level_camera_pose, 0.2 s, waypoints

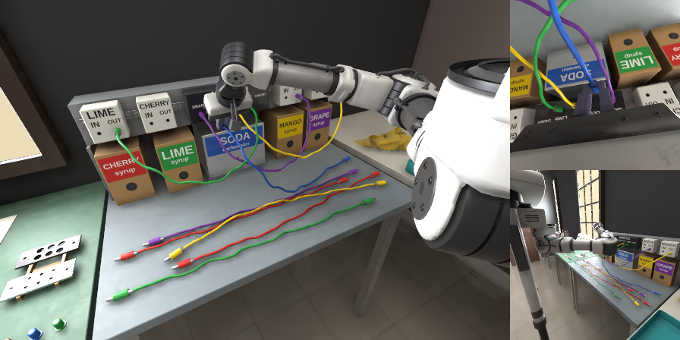R -104 245 634, -29 77 57, -89 0 -45, 14. Base. Camera 499, -3 54 84, 100 5 0
R474561409471577557411500455014 B500500500

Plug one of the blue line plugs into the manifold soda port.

R471561420473576559409500459000
